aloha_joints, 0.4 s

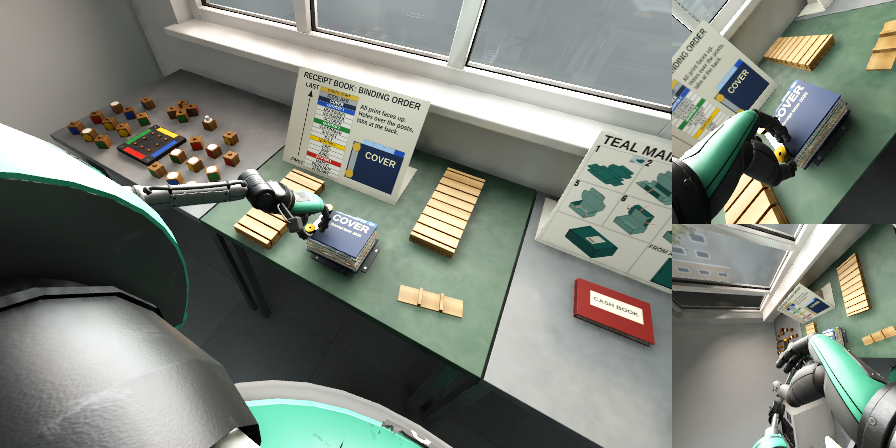R joints 59 74 -51 111 -27 49 -117, 423 -125 1337, -29 92 26, 70 39 -60, 19, tips 15 30 124, 24 64 125, 6 64 125, -10 40 66, -22 39 59. L joints 13 66 -43 93 60 -28 4, 437 343 837, -1 0 -100, -94 34 1, 33, tips 14 -24 124, 24 -69 125, 9 -75 126, -10 -40 66, -21 -39 59. Torso joints 390. Base. Head 32 50. Camera 71 38 1443, 53 34 -78, 53 -85 -1
[0.232, 1.144, -0.751, 1.631, 1.042, -0.493, 0.065, 0.35, 0.014, -0.024, 0.124, 0.024, -0.069, 0.125, 0.009, -0.075, 0.126, -0.010, -0.040, 0.066, -0.021, -0.039, 0.059, 1.035, 1.293, -0.882, 1.936, -0.469, 0.857, -2.042, 0.20, 0.015, 0.030, 0.124, 0.024, 0.064, 0.125, 0.006, 0.064, 0.125, -0.010, 0.040, 0.066, -0.022, 0.039, 0.059, 0.390, 0.000, 0.000, 0.000, 0.559, 0.877]

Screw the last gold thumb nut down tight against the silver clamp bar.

[0.036, 0.930, -0.486, 1.759, 0.276, -0.925, 1.024, 0.29, 0.015, -0.024, 0.124, 0.023, -0.070, 0.126, 0.005, -0.063, 0.123, -0.010, -0.040, 0.066, -0.021, -0.039, 0.059, 1.042, 1.289, -0.883, 1.939, -0.476, 0.854, -2.031, 0.20, 0.015, 0.030, 0.124, 0.024, 0.064, 0.125, 0.006, 0.064, 0.125, -0.010, 0.040, 0.066, -0.021, 0.039, 0.059, 0.388, 0.000, 0.000, 0.000, 0.559, 0.877]
